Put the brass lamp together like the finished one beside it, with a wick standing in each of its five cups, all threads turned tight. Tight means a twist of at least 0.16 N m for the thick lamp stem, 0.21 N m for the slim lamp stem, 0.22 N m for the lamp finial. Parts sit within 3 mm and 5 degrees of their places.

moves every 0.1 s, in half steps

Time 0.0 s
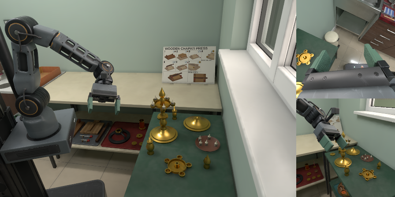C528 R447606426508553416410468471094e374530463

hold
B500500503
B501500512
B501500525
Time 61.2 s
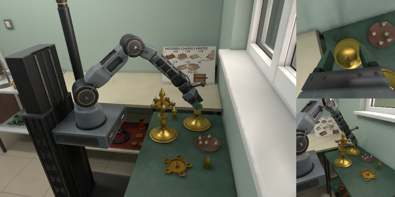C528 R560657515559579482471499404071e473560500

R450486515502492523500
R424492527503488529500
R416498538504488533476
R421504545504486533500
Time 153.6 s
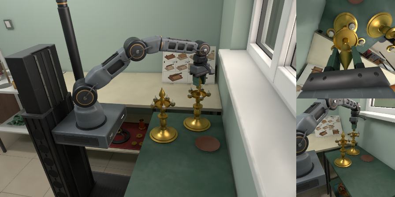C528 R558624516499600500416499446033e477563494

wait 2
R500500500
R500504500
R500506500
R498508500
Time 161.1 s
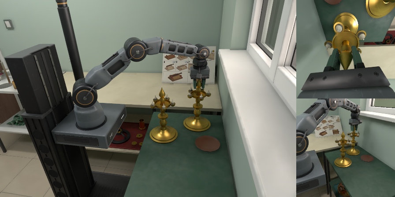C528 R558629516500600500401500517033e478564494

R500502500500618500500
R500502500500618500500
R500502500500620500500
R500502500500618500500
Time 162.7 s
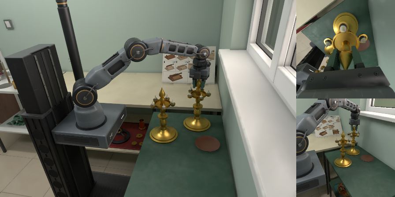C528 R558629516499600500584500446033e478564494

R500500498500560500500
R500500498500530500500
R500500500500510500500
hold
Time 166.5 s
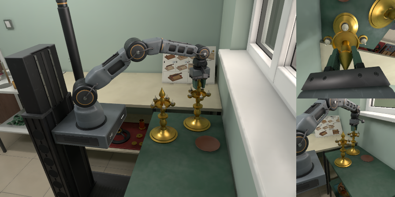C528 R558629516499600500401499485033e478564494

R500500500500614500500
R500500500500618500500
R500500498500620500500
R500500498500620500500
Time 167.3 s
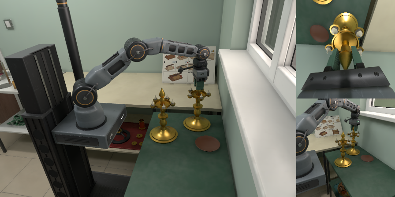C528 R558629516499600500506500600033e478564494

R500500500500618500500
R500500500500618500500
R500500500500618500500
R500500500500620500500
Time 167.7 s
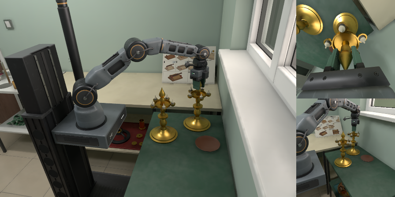C528 R558629516499600500582501558033e478564494

R500500500500618500500
R500500500500620500500
R500500500500618500500
R500500500500612500500
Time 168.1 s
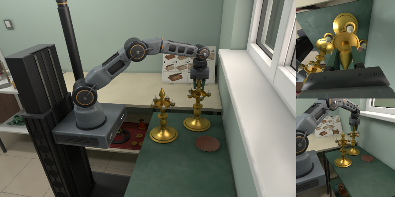C528 R558629516499600500596500472033e478564494

R500500500500590500500
R500500500500560500510
R500500500500530500500
R500500500500510500500
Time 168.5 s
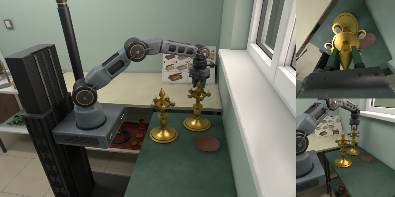C528 R558629516500600500572500430038e478564494

hold
R500500500500492500500
R500500500500450500500
R500500500500406500500
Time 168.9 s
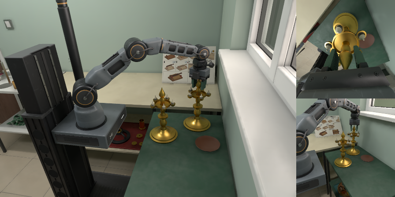C528 R558629516500600500581500442043e478564494

R500500500500384500500
R500500498500380500500
R500500498500382500500
R500500500500382500500
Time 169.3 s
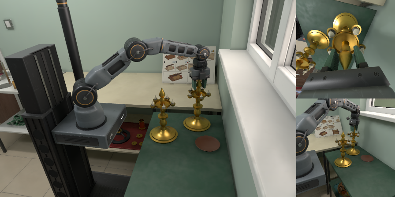C528 R558629516500600500597500526043e478564494

R500500500500382500500
R498500500500382500500
R498500500500380500500
R500498500500382500500
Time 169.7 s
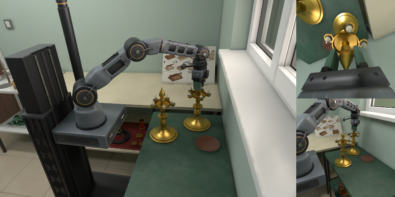C528 R558629516500600500550500587043e477564494

R500500500500382500500
R500500500500382500500
R500500500500382500500
R500500500500380500500
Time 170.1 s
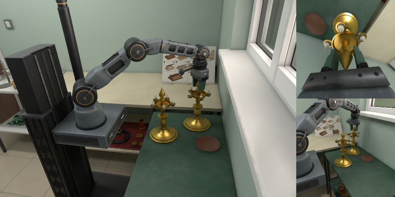C528 R558629516499600500453500589043e478564494

R500500500500380500500
R500500500500382500500
R500500500500384500500
R500500500500386500500
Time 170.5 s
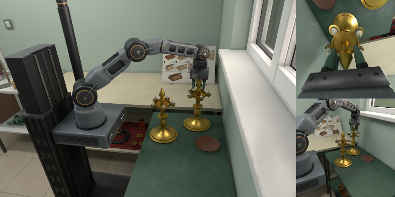C528 R558629516499600500402499518043e478564494

R500498498500410498500
R500498500500440498482
R500500500500470500500
hold
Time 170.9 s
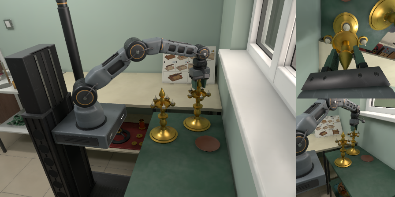C528 R558629516499600500405499470038e478564494

hold
hold
hold
hold
R500500500500500500490
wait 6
R500500498500550500500
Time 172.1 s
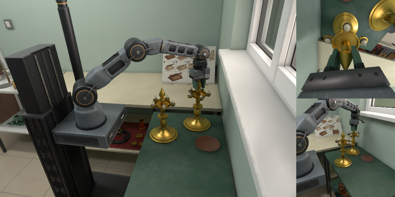C528 R558629516499600500405499470033e478564494

R500500498500600500500
R500500500500616500500
R500500500500618500500
R500500500500620500500
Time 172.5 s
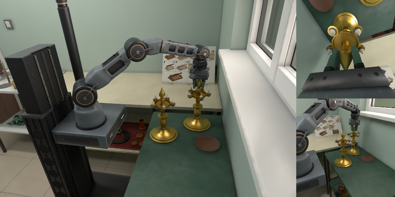C528 R558629516499600500413500549033e478564494

R500500500500618500500
R500500500500618500500
R500500500500618500500
R500500500500618500500
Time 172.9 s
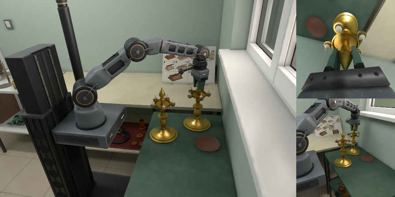C528 R558629516500600500483500599033e478564494

R500500500500618500500
R500500500500620500500
R500500500500620500500
R500500500500618500500
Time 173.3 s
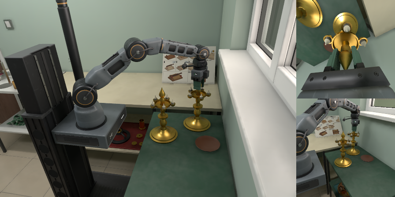C528 R558629516500600500558501581033e478564494

R500500500500620500500
R500500500500620500500
R500500500500618500500
R500500500500618500500
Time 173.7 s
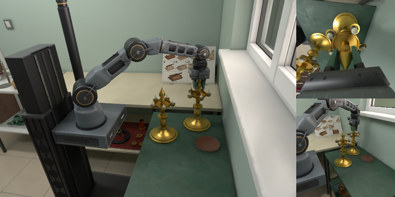C528 R558629516499600499600500494033e478564494

R500500500500614500500
R500500500500590500500
R500500500500560500510
R500500500500530500500
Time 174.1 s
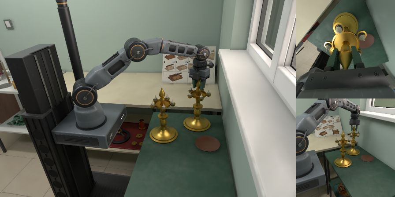C528 R558630516499600499574500433033e478564494

hold
hold
hold
hold
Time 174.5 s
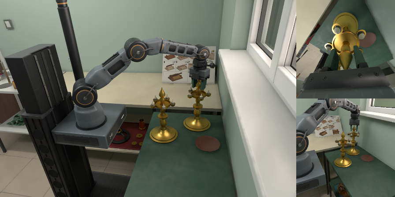C528 R558630516499600499571500430043e478564494

R500498500500492500500
R500498500500450500500
R500500500500406500500
R500500500502386500500
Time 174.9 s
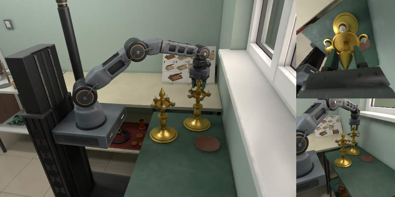C528 R558629516499600499592500460043e478564494

R500500498502382500500
R500500498500382500500
R500500500500382500500
R500500500500382500500
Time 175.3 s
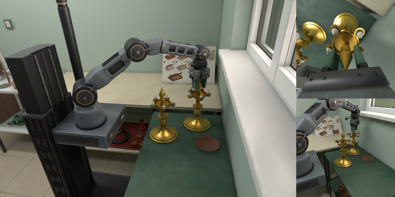C528 R558629516499600500593501537043e478564494

R500500500500382500500
R500500500500382500500
R500500500500382500500
R500500500500382500500
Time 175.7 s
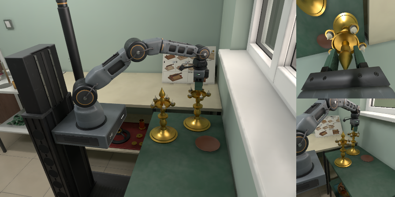C528 R558630516499600500529501596043e478564494

R498500500500382500500
R498500500500382500500
R500498500500382500500
R500500500500380500500
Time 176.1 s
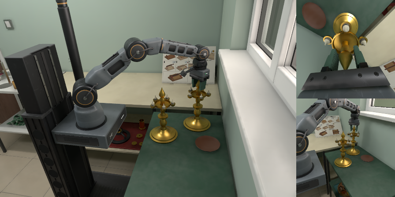C528 R558629516499600500435500576043e478564494

R500500500500382500500
R500500500500382500500
R500500500500386500500
R500500500500412500500
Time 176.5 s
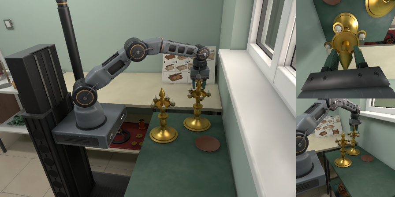C528 R558629516499600500400499497043e478564494

R500500500500440500483
R500500498500470500500
R500500498500490500500
hold
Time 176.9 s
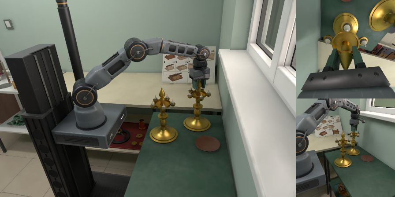C528 R558630516499600500405499469034e478564494

hold
hold
R500500500500510500500
R500500500500550500490
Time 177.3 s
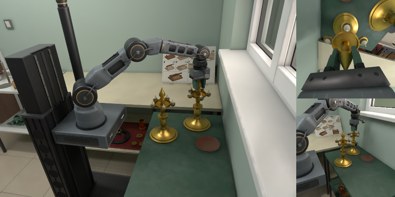C528 R558630516499600500405499470033e478564494

R500500500500594500500
R500500500500614500500
R500500500500618500500
R500500500500620500500
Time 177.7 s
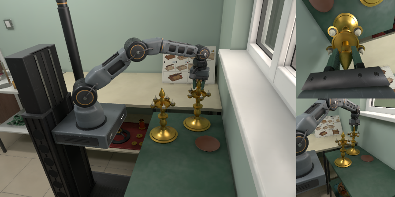C528 R558630516499600500412500548033e478564494

R500500500500620500500
R500500500500618500500
R500500500500618500500
R500500500500620500500
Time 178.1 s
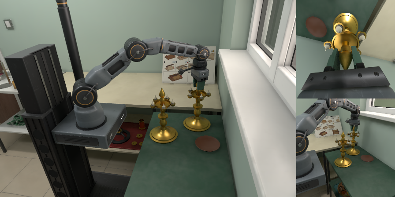C528 R558630516499600500472500596033e478564494

R500500500500620500500
R500500500500618500500
R500500498500618500500
R500500498500618500500
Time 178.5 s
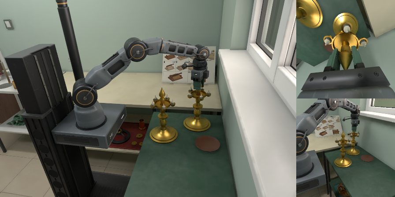C528 R558630516500600500567500575033e478564494

R500500498500620500500
R500500498500620500500
R500500498500618500500
R500500498500618500500
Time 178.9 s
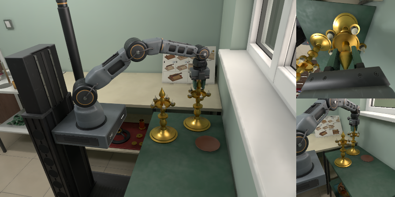C528 R558630516500600500600500494033e478564494

R500500498500614500500
R500500500500590500500
R498500500500560500500
R498500498500530500500
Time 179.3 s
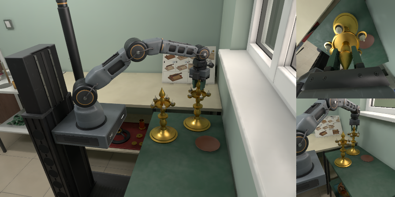C528 R558630516500600500577500436033e478564494

hold
hold
R500500500500500500500
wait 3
R500500498500500500510
hold
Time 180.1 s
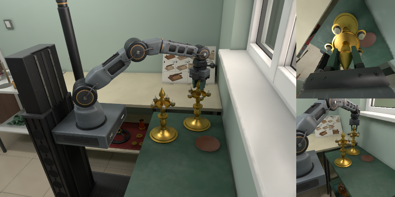C528 R558630516499600500571500430033e478564494

hold
hold
hold
hold
R498498502500496500500
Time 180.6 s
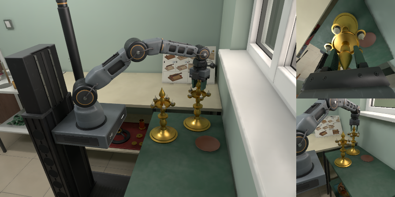C528 R558630516499600500571500430043e478564494

R498498500500458500500
R500500500500412500500
R500502500500388500500
R500500500500384500500
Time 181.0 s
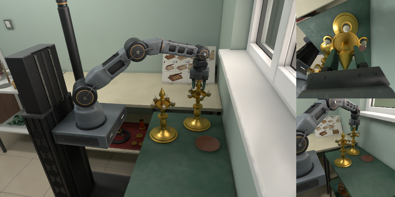C528 R558630516500600500597500477043e478564494

R500498500500382500500
R500500500500382500500
R500500500500380500500
R500500500500380500500
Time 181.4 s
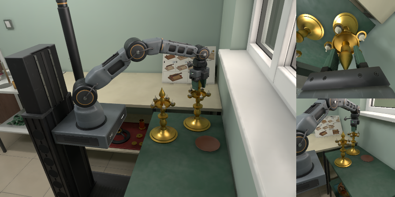C528 R558630516500600500579500562043e478564494

R500500500500382500500
R500500500500382500500
R500500500500382500500
R500500498500382500500
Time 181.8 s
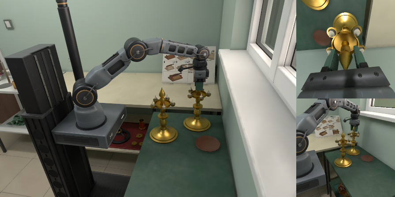C528 R558630516500600500501500600043e478564494

R500500498500382500500
R500500500500380500500
R500500500500380500500
R500500500500382500500
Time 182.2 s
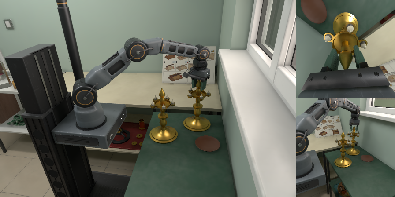C528 R558630516499600500422499563043e478564494

R500500500500382500500
R500500500500382500500
R500500500500382498500
R500498500500384498500
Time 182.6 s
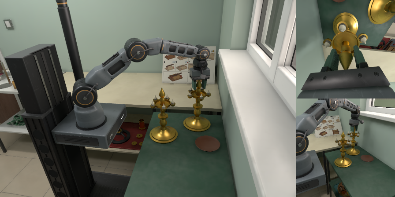C528 R558630516499600500402499478043e478564494

R498498500500404500500
R500500500500428500482
R500500500500460500500
R500500500500486500500
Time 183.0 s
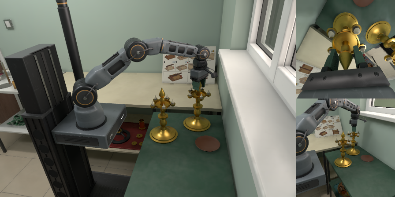C528 R558630516499600500428500431042e478564494

hold
hold
hold
R500500500500504500500
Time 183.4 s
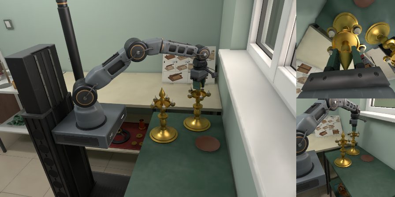C528 R558630516499600500429499429033e478564494

R500500500500540500500
R500500500500588500500
R500500500500612500500
R500500500500618500500
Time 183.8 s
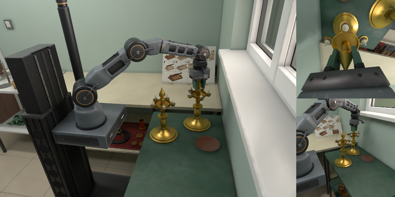C528 R558630516499600500401499487033e478564494

R500500500500618500500
R500500500500618500500
R500500500500618500500
R500500500500618500500
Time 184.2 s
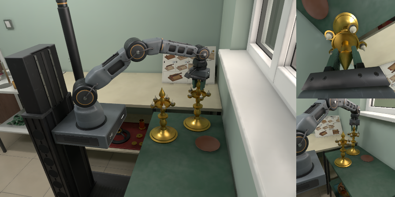C528 R558630516500600500421500561033e478564494

R500500500500618502500
R500500500500618502500
R500500500500618500500
R500500500500620500500
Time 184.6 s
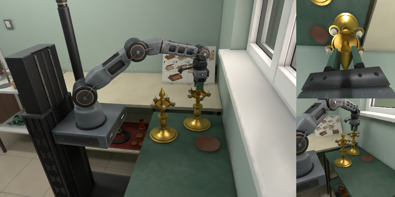C528 R558630516499600500498500600033e478564494

R500500500500618500500
R500500500500618500500
R500500500500618500500
R500500500500618500500
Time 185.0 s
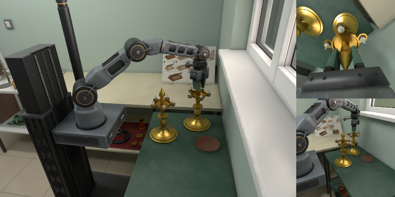C528 R558630516499600500584501555033e478564494

R500500500500620500500
R500500500500616500500
R500500500500578500500
R500500500500532500500
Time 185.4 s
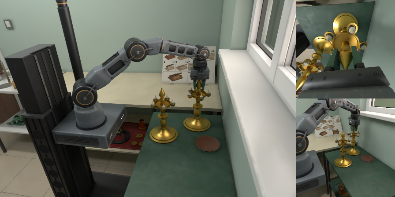C528 R558630516500600500600500491033e478564494

hold
hold
R500500500500504500514
hold
hold
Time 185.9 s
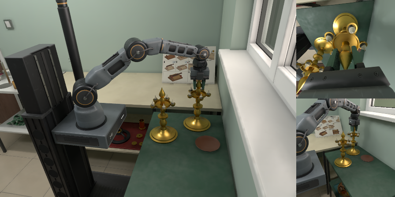C528 R558630516500600500599500489038e478564494

R500500500500502500500
hold
hold
R500498498500500500540
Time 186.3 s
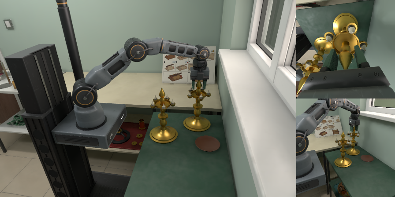C528 R558630516500600500599500488051e478564494

R498478498501500494540
R498454500505500485538
R488430498506500477500
R477418492507500471500
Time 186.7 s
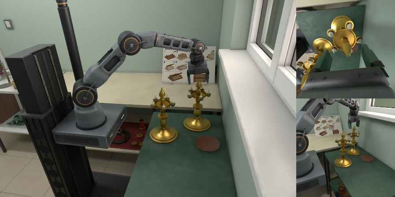C528 R556619515513599503599488488087e471555492

R465432490508500467500
R457456490508500469500
R451478491507500471500
R447488488507500473500
